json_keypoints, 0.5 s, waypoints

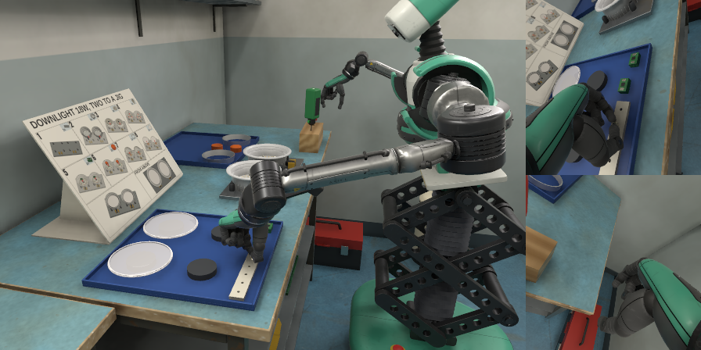R 383 -518 899, 1 -1 -100, 99 -17 1, 35, tips 15 13 125, 15 81 125, 6 43 74, -10 40 66, -22 39 59. L 447 535 795, -1 0 -100, -64 77 0, 0, tips 17 -35 106, 19 -54 108, 7 -43 68, -10 -41 60, -21 -41 55. Base. Camera 263 1178 1229, 22 -91 -36, -97 -24 0
{"right": {"points": [382.1, -517.2, 1018.7, 356.1, -513.7, 898.5, 409.9, -523.0, 899.0], "thumb": [14.5, 12.5, 124.8], "index": [14.6, 80.9, 125.3], "middle": [6.1, 43.5, 74.5], "ring": [-9.7, 40.1, 66.4], "little": [-21.6, 39.1, 59.4]}, "left": {"points": [447.6, 535.8, 915.2, 440.2, 543.1, 795.2, 453.1, 527.8, 795.1], "thumb": [17.4, -34.8, 106.2], "index": [18.8, -53.9, 107.9], "middle": [6.7, -43.4, 68.4], "ring": [-9.5, -41.4, 60.3], "little": [-21.3, -40.5, 54.6]}, "base": [0.0, 0.0, 0.000]}

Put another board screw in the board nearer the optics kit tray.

{"right": {"points": [382.2, -517.3, 1018.7, 356.0, -513.8, 898.4, 410.1, -523.2, 898.9], "thumb": [15.3, 11.5, 124.7], "index": [15.2, 80.2, 125.6], "middle": [6.1, 43.6, 74.8], "ring": [-9.8, 41.0, 65.8], "little": [-21.4, 39.2, 59.4]}, "left": {"points": [446.9, 535.6, 919.6, 439.6, 542.9, 799.6, 452.4, 527.6, 799.6], "thumb": [17.5, -36.9, 105.0], "index": [18.8, -51.2, 106.7], "middle": [6.6, -43.4, 68.8], "ring": [-9.6, -41.5, 60.1], "little": [-20.9, -40.6, 54.6]}}
